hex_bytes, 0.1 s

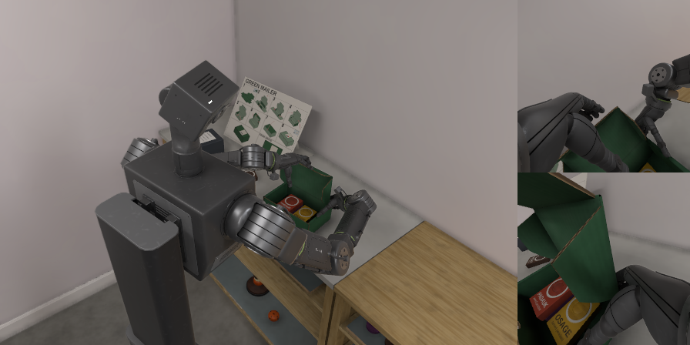R 231 990 1129, -74 66 14, 32 17 93, 81, tips 13 -11 103, 18 88 105, 3 90 106, -10 90 102, -24 88 86. L 139 822 1101, 44 89 14, -75 45 -50, 80, tips 12 7 104, 18 -85 105, 3 -85 105, -10 -86 102, -23 -85 87. Base. Camera 1053, 0 59 81, 100 0 0

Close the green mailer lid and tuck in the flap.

8008008008008008001BD7E78028028008008008008008008008008008008008007AE7448917A87F27EE02B800800800800800800800800800800800800800800800800800800
